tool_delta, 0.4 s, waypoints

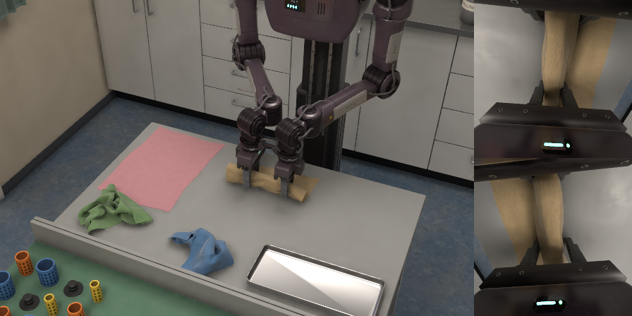R 28 1210 1432, 0 100 0, -41 0 -91, 52. L 134 1213 1384, 0 100 0, 42 0 91, 31. Base. Camera 2069, -1 62 78, 100 1 0

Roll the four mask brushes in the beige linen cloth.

R499500487500500501505 L500500500500500500498 B500500500
